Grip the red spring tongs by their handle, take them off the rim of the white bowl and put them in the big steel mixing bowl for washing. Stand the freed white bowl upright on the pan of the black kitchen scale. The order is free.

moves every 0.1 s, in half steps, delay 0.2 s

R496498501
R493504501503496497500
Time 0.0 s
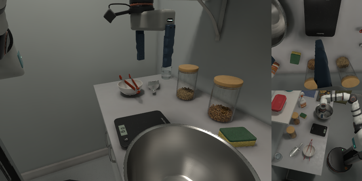C525 R504524360500600500440500580096e452459320

R486514502509490495500
R476524503517482492500
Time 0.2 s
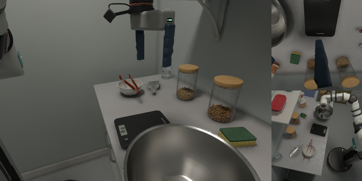C525 R504524360500600500440500580096e452459320

R463534504525476489500
R457540509529472484500
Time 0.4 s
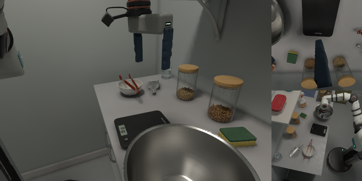C525 R501528360503600507434496575096e451462313

R457544515529468484500
R463538522526470487500
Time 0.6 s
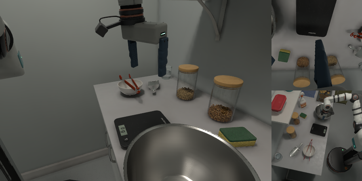C525 R497532361507598519426493567096e449470302

R472530525519476491500
R480526526513480494500e514650482
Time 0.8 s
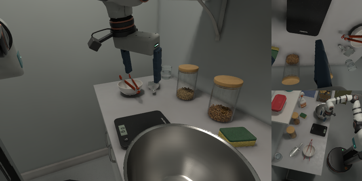C525 R493536363510595530418490557096e449484293

R483526537513478494500e517642504
R482530546513476494500e508576509
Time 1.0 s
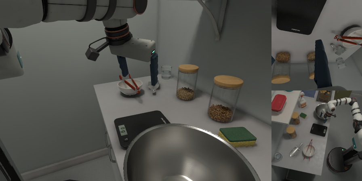C525 R490539366510593536414490549096e451500291

R484528544512476495500e507574520
R488522546510478496500
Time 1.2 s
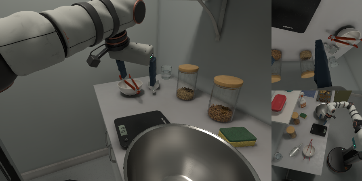C525 R489543371509590542409490541096e452509293

R493520549507480496500
R495524566506478497500
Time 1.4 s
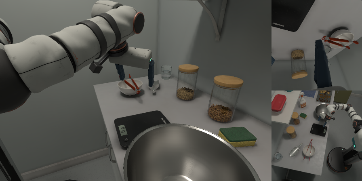C525 R487545375507588546406490532096e454521297

R493526585507472496500
R493528600507466496500
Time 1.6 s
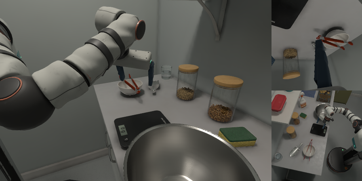C525 R487547382504587549403491524096e455532307

R495530607506464495500
R494530610506464495500
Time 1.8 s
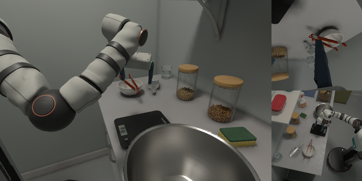C525 R487550389500586551401492515096e456538314

R494528610506464495500
R493528609505466493500
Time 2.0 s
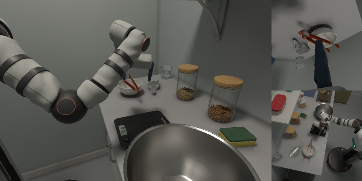C525 R487554404492585552400493496096e456547336

R495530607505466493500
R493532600503466494500
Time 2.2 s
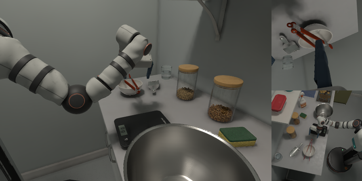C525 R486557417486584552402495482096e454548349

R494532589503466494500
R495528566505474493500
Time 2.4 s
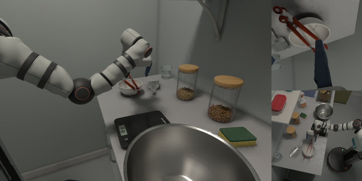C525 R485561428480584550405496469096e453545360

R495522542503482494500
R496512520503490497500
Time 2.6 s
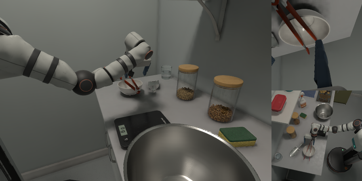C525 R485564436476584548409498458096e453542366

R500504506
hold
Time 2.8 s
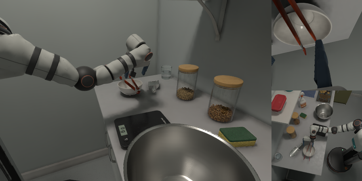C525 R484565439474584548412499453096e453540368

hold
R496514504500502500470
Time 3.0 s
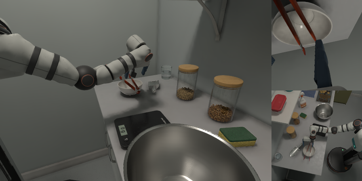C525 R485565439474584548412500453096e453540368

R494530508
R495536510
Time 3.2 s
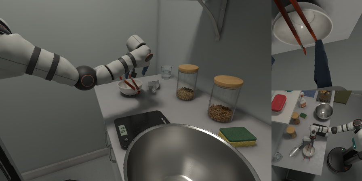C525 R484567439474584548411500454096e453541368

R495536510
R492536510
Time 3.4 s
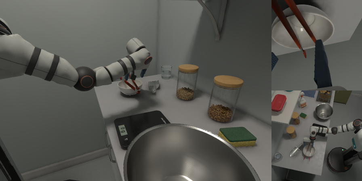C525 R484571440474584548411499454066e452541368

R492536510
R494532508
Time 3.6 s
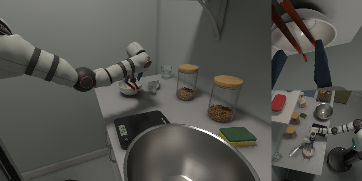C525 R484574441474584548411499454066e452542368

R497528508500502497488
R502518509
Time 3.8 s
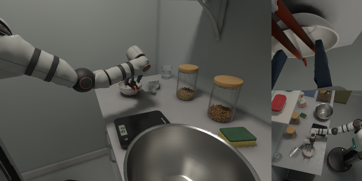C525 R483579442474584548411499454066e451543369

R510504508
R507498505500500500500
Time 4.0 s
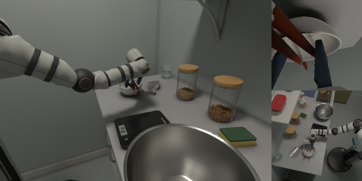C525 R483581443475584548411500454066e450543369

hold
hold
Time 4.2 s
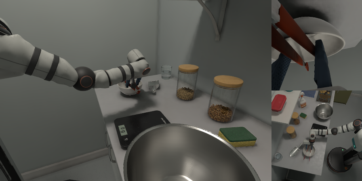C525 R485581444475584548411500454054e452541370

R497498500500500500460
R497498500500500500460
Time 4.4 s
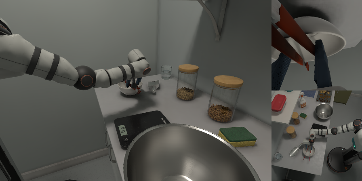C525 R485581443475584548411500454054e452541370

R499500501500500500460
hold
